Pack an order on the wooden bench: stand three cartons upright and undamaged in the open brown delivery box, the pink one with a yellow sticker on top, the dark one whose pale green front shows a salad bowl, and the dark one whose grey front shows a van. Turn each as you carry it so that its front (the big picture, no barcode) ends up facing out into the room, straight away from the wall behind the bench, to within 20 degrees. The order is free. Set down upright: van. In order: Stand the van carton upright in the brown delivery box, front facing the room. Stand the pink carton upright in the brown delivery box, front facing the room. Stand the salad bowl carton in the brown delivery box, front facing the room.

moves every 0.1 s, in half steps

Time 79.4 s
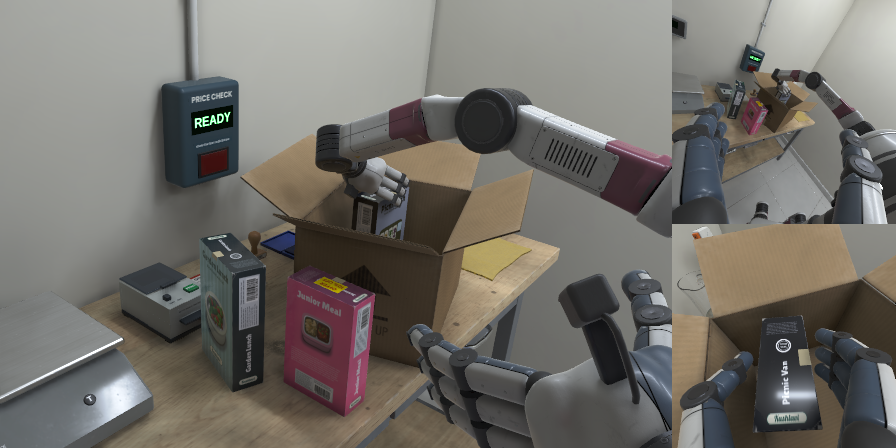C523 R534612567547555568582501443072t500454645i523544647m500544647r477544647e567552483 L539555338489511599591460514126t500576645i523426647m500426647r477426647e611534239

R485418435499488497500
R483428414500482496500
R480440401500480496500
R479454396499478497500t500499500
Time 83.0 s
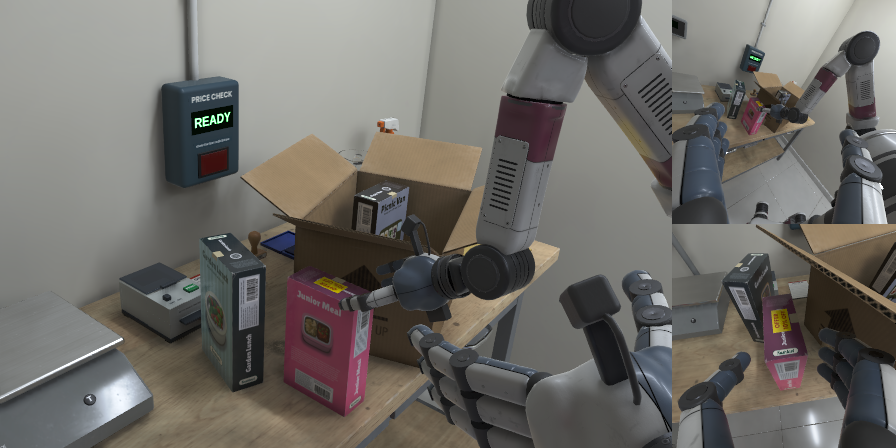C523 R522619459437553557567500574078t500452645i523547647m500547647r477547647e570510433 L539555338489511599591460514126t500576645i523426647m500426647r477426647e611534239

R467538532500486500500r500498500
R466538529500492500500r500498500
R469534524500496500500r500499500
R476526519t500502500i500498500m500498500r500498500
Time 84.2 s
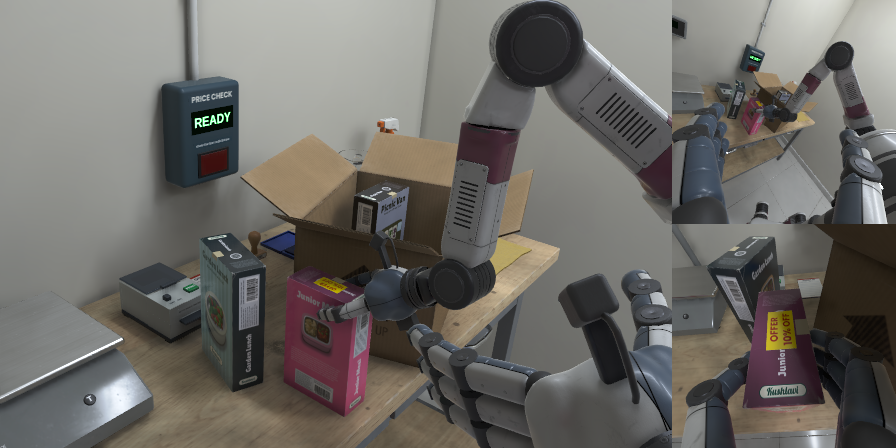C523 R513630468433553552562500579055t500462645i523535647m500535647r477535647e563520442 L539555338489511599591460514126t500576645i523426647m500426647r477426647e611534239

Rt500503500i500499500m500499500r500499500
Rt500509498i500496499m500496499r500496499
Rt500516496i500493498m500493498r500493498
Rt500518496i500491498m500491498r500491498
Ri500490498m500490498r500490498
R497490496r500490499
R495474493e515478485
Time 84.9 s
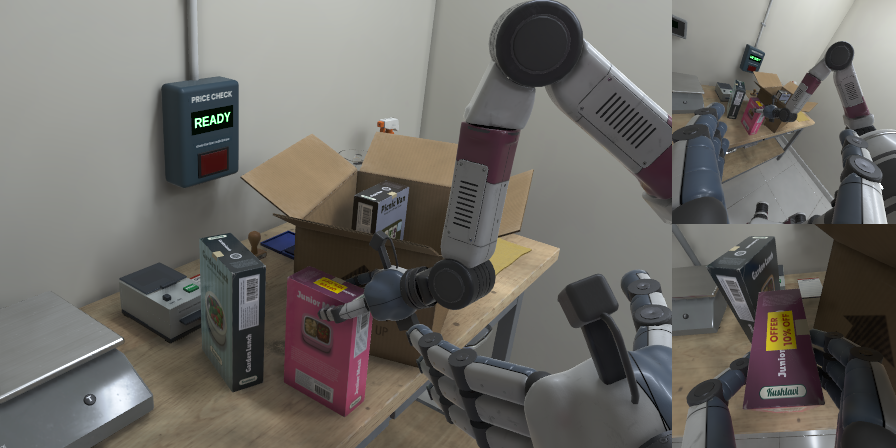C523 R513630468433553552562500579052t500464645i523534646m500534646r477534646e563520442 L539555338489511599591460514126t500576645i523426647m500426647r477426647e611534239

R489456483r500491499e526462473
R483440468500502500500
R479430455500504500500
R476428451500506500500
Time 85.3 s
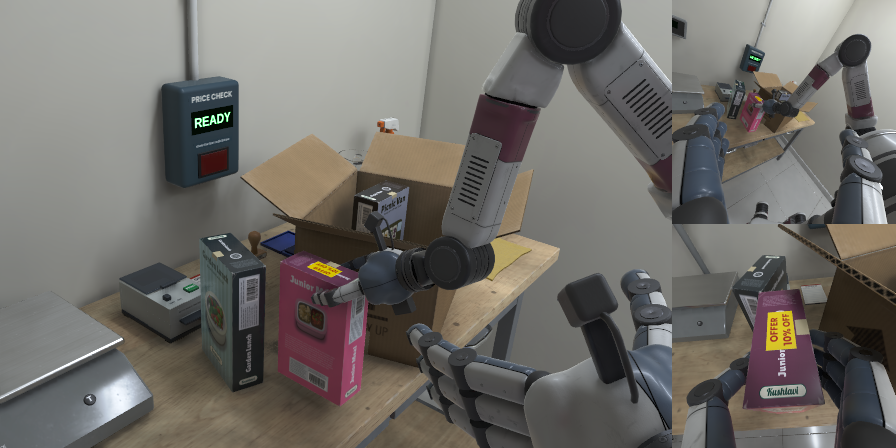C523 R509619462434553553563500578052t500464645i523534646m500534646r477534647e570511434 L539555338489511599591460514126t500576645i523426647m500426647r477426647e611534239

R481432456500508500500
R484438466500508500500
R491454479500506500500
R496476491
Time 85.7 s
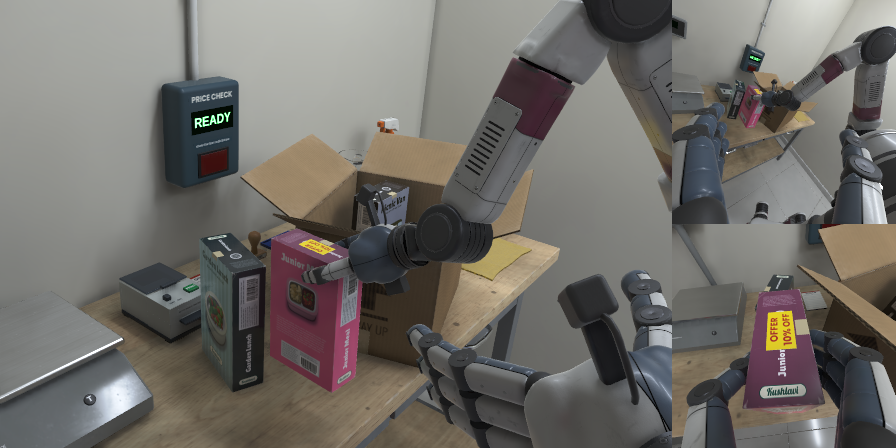C523 R506606455437554556567500575052t500464645i523534646m500534646r477534647e578504424 L539555338489511599591460514126t500576645i523426647m500426647r477426647e611534239

R499494497
hold
hold
R498472492501504503500
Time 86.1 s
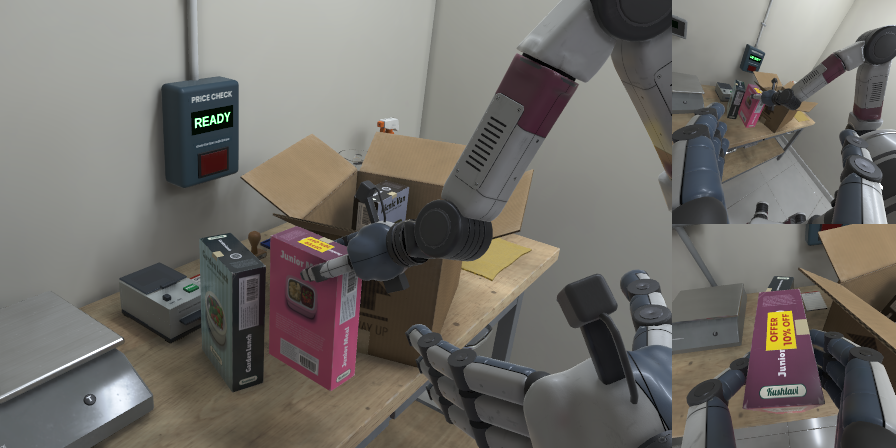C523 R506606454437554556567500574052t500464645i523534646m500534646r477534647e578503424 L539555338489511599591460514126t500576645i523426647m500426647r477426647e611534239

R494442486502508501500
R491412479502512501500
R491396479500516500500
R491386484499516502500
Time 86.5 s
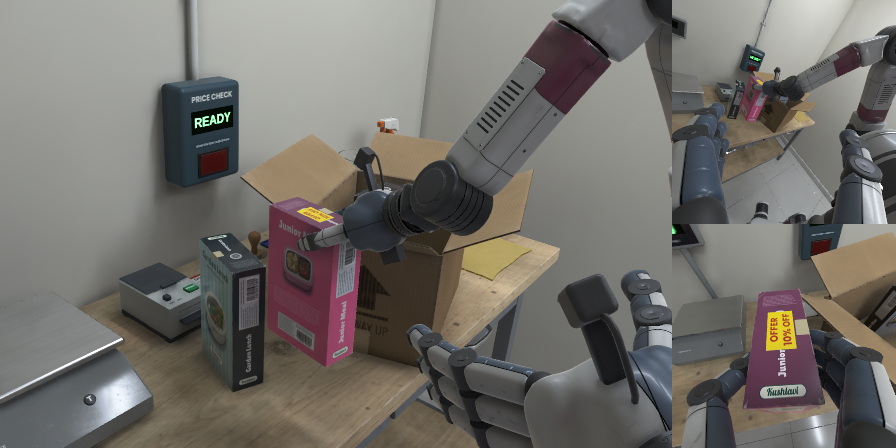C523 R504590451442553562573500569052t500464645i523534646m500534646r477534647e588497417 L539555338489511599591460514126t500576645i523426647m500426647r477426647e611534239

R492384489500516500500
R494384494500518500500
R496386495500518500500
R497386501500520500500
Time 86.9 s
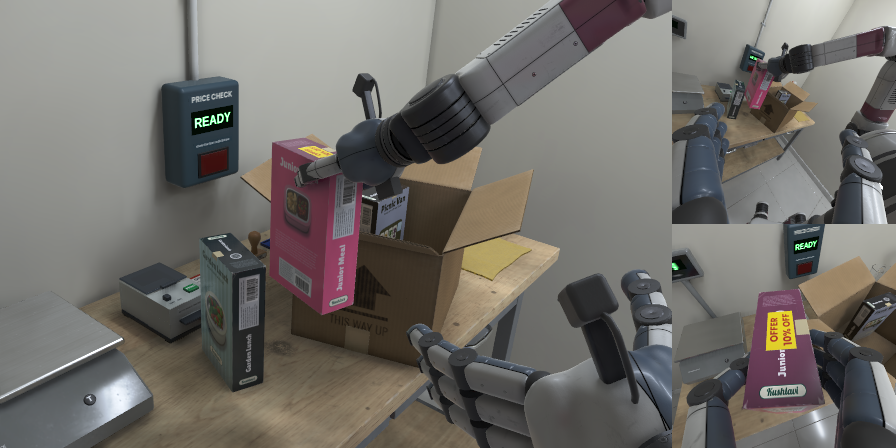C523 R503566449450553568581500559052t500464645i523534646m500534646r477534647e599492420 L539555338489511599591460514126t500576645i523426647m500426647r477426647e611534239

R501388512502522501500
R507402538501526503500
R518420564501530503500
R528448588502532501500
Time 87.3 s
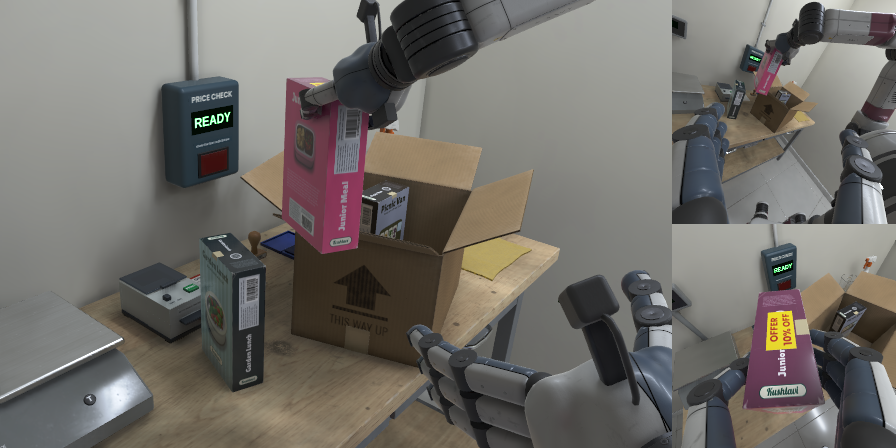C523 R505546457463553576590501543052t500464645i523534646m500534646r477534647e602490425 L539555338489511599591460514126t500576645i523426647m500426647r477426647e611534239

R536474599502532501500e500500521
R540494603502532501500e497502523
R543504602501530503500e495502527
R544514601502530501500e493504530
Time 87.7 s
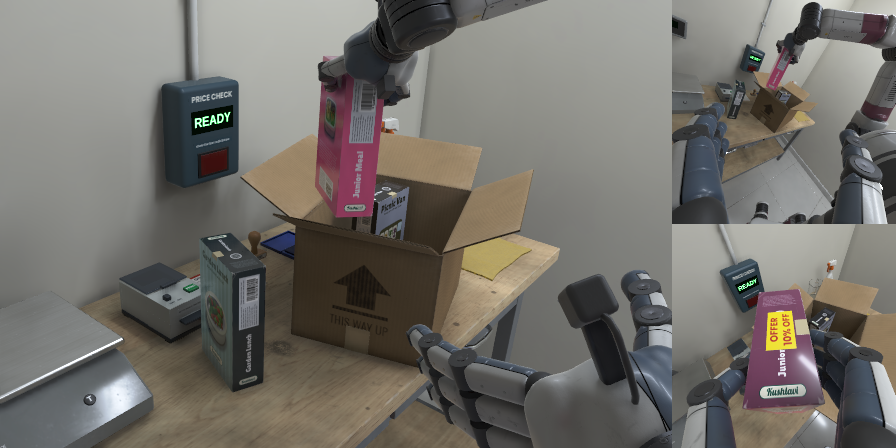C523 R513543478480553582597502522052t500464645i523534646m500534646r477534647e602490431 L539555338489511599591460514126t500576645i523426647m500426647r477426647e611534239

R546524600502528501500e489506528
R547536595502528501500
R549544590502526501500
R549552586500526500500
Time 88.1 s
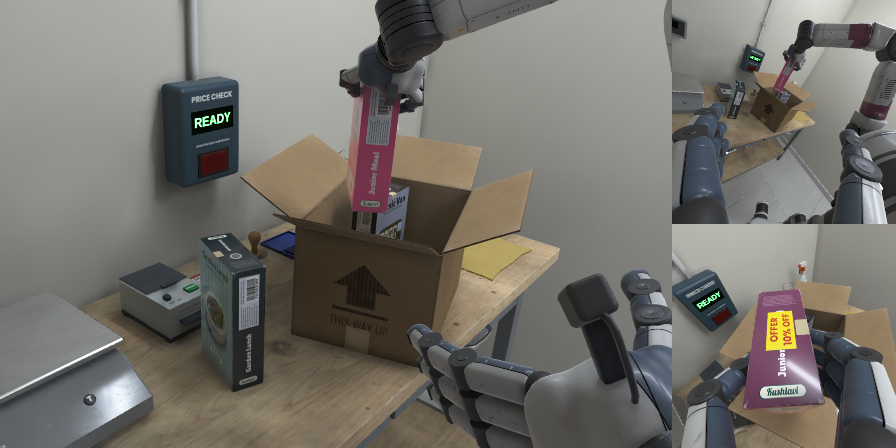C523 R524550498497553585600502503052t500464645i523534646m500534646r477534647e600492437 L539555338489511599591460514126t500576645i523426647m500426647r477426647e611534239

R550558581500526500500
R548564580501526498500
R547566577503526499500
R544570574502524501500
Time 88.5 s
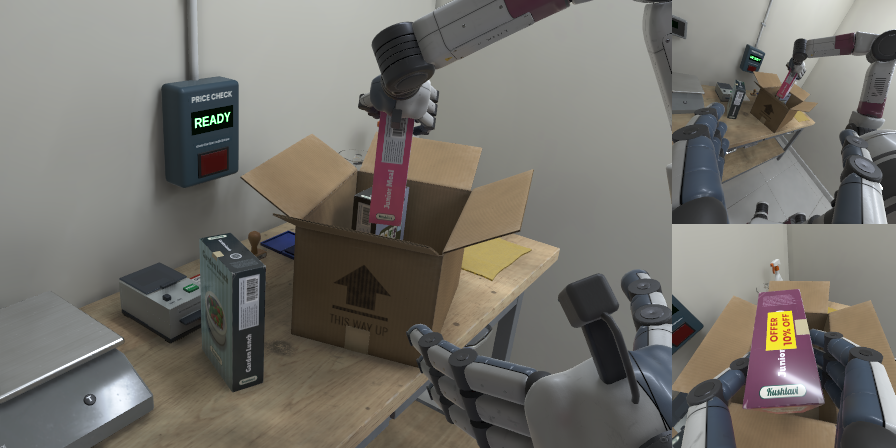C523 R534563515513553584599502484052t500464645i523534646m500534646r477534647e594495445 L539555338489511599591460514126t500576645i523426647m500426647r477426647e611534239

R544572571500524500500
R544574571500524500500
R542576570500524500500e458538541
R540580569500522500500
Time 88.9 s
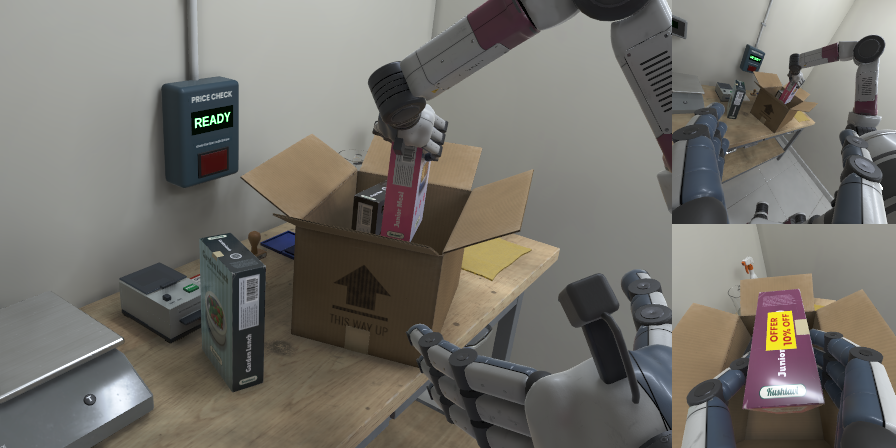C523 R544579530527553580594502467052t500464645i523534646m500534646r477534647e586502454 L539555338489511599591460514126t500576645i523426647m500426647r477426647e612534239

R539582566500522500500
R538584565502522501500
R534586564502520501500
R531588560500518500500
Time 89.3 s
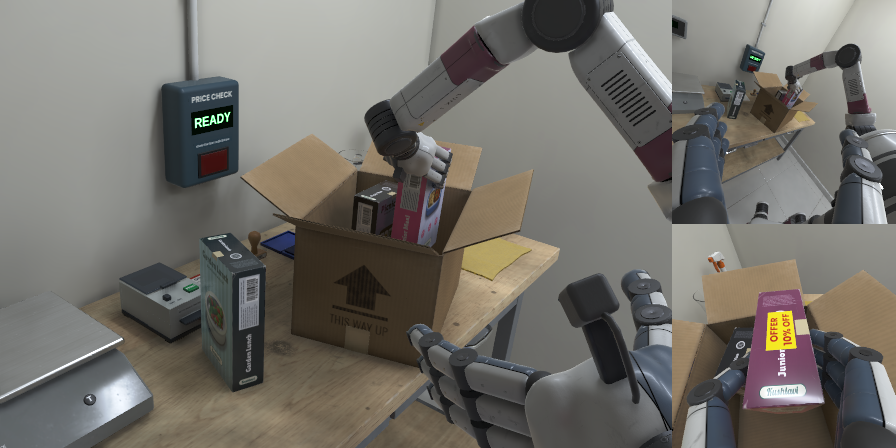C523 R552597544540553575588502452052t500464645i523534646m500534646r477534647e578514465 L539555338489511599591460514126t500576645i523426647m500426647r477426647e611534239

R528590554500516500500
R525590543500512500500
R520586531500510500500
R511574517
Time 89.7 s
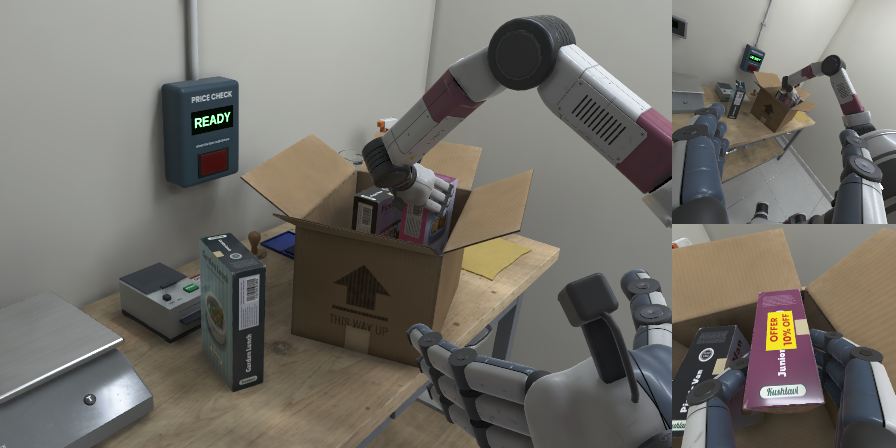C523 R557616554547553570582501443052t500464645i523534646m500534646r477534647e572529475 L539555338489511599591460514126t500576645i523426647m500426647r477426647e611534239

R505562507502502501500
R502550501
R500538500e484528500
R498524499e488518498
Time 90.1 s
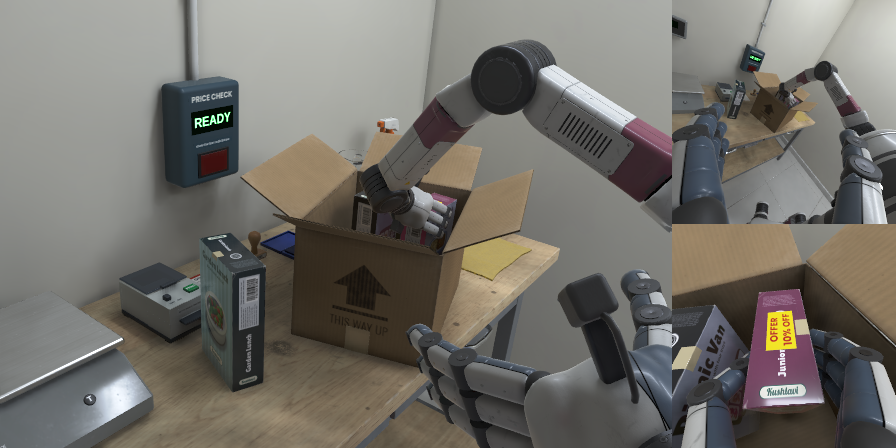C523 R558627555548553570582502442052t500464645i523534646m500534646r477534647e569537477 L539555338489511599591460514126t500576645i523426647m500426647r477426647e611534239

R499514497e492510498
hold
hold
hold
